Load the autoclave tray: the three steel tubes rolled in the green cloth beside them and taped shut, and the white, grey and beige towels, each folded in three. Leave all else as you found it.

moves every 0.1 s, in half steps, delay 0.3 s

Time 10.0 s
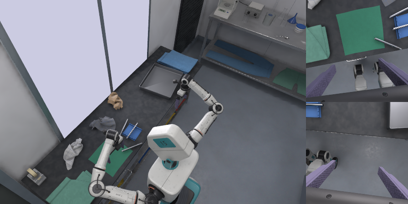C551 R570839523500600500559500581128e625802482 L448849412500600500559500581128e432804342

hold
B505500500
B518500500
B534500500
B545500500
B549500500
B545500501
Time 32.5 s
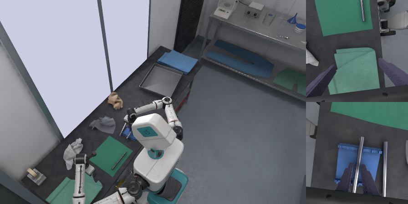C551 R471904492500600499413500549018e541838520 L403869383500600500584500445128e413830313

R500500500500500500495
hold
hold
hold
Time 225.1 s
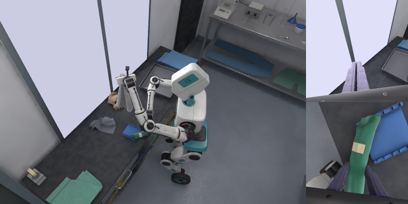C551 R501908490494600497452500588044e516827566 L451783542471553580594499534003e501797440

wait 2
R500498500
R500496500
R500492500
R498490500
R498488502
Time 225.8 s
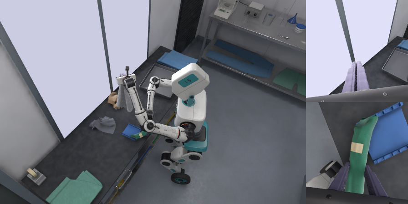C551 R501908490494600497452500588044e516827566 L451784541471553580594499534003e501797440

R499488504
R499486506
R499482508
R499482508
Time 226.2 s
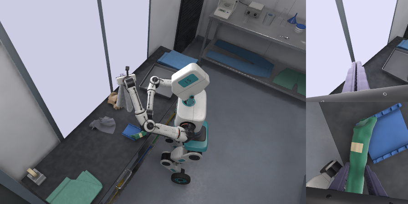C551 R501906491494600497452500588044e516826566 L451784541471553580594499534003e501797440

R501484508e501486504
R501488506e501488504
R499490504e501492504
R500494502
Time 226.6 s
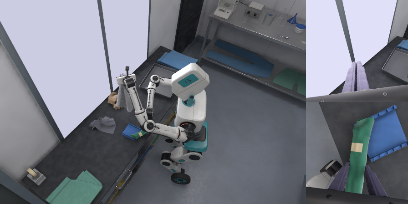C551 R501903492494600497452500588044e516824568 L451783541471553580594499534003e501797440

hold
hold
R500498500
R502498500500498500500
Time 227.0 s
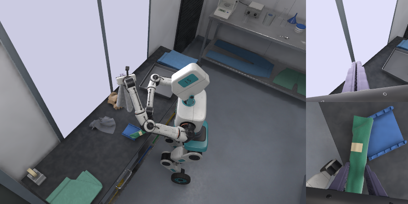C551 R501901493494600497452500588044e517822569 L451784541471553580594499534003e501797440

R504500503500490500500
R505502505500482500500
R507502507500476500500
R509500510500472500500
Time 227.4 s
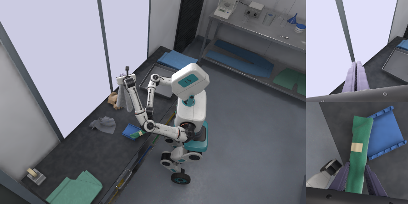C551 R501901493494600497452500588044e517822569 L451784541471553580594499534003e501797440

R510502512500470498500
R512502512502474498500
R512502512502480498500
R511502516502486500500
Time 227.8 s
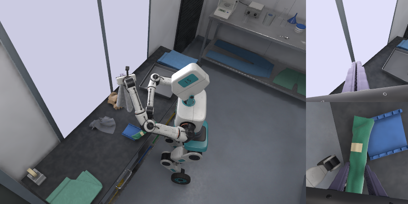C551 R503901495495600496437500578044e517823571 L451783541471553580594499534003e501797440

R517502521500492500500
R520502526500496498500
R525502535e509490532
R530502540502498498500
